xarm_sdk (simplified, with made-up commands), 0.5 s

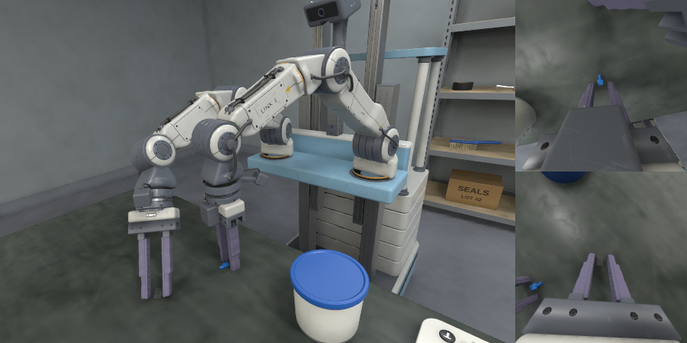R 940 51 15, 37 38 -85, 72 -69 0, 24. L 805 94 12, 0 0 -100, -20 -98 0, 25. Camera 1086 432 363, -69 -62 -36, -65 76 -5
right.set_servo_cartesian([940.0, 51.2, 14.7, -180.0, -32.3, 46.1])
right.set_gripper_position(256)
left.set_servo_cartesian([805.1, 93.8, 12.0, 180.0, 0.0, -11.6])
left.set_gripper_position(260)

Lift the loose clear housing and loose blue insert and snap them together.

right.set_servo_cartesian([937.9, 52.7, 12.5, -179.6, -31.7, 45.9])
right.set_gripper_position(254)
left.set_servo_cartesian([805.3, 93.9, 11.1, 180.0, -0.1, -11.6])
